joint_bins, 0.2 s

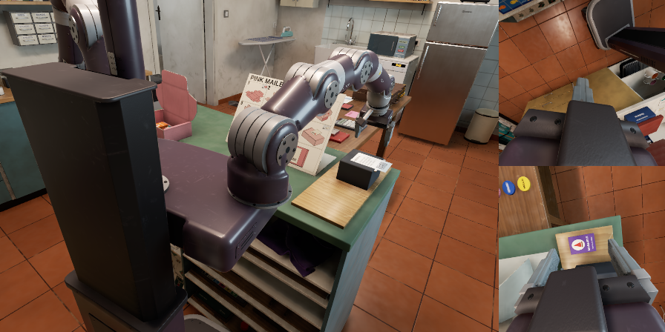R joints 13 64 7 43 3 45 -6, 693 -330 121, 36 -5 -93, -15 -99 -1, 94. L joints 70 17 24 109 -7 42 -104, 143 472 131, -15 -18 -97, -63 -74 23, 0. Torso joints 776. Base. Camera -394 -395 551, 77 39 -50, 48 -88 4

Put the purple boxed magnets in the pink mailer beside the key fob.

128 139 129 123 128 121 128 255 128 128 128 128 128 128 128 0 128 128 128 128
